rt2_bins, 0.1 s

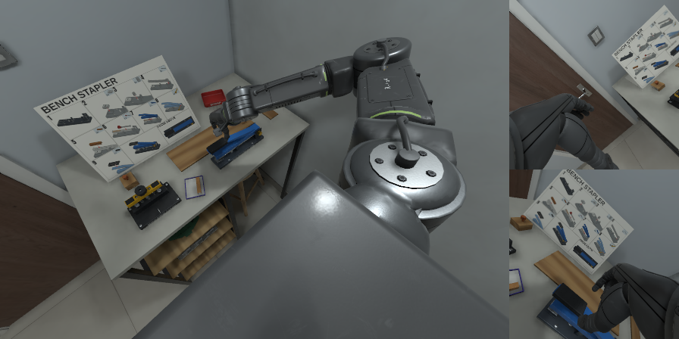R 509 -271 170, 4 2 -100, 100 0 4, 28, tips 12 12 105, 12 67 106, 5 37 62, -8 34 55, -18 32 50. L 462 339 401, 0 0 -100, -100 0 0, 81, tips 13 10 103, 18 -89 104, 3 -90 105, -11 -90 102, -24 -88 86. Base. Camera 104 -46 672, 38 -36 -85, -68 -73 0

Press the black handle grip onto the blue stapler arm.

0 120 122 137 128 128 128 167 128 128 128 128 128 128 128 128 128 128 128 128 128 128 128 128 128 128 128 128 128 0 128 128 128 128 128 128 128 128 128 128 128 128 128 128 128 128 128 128
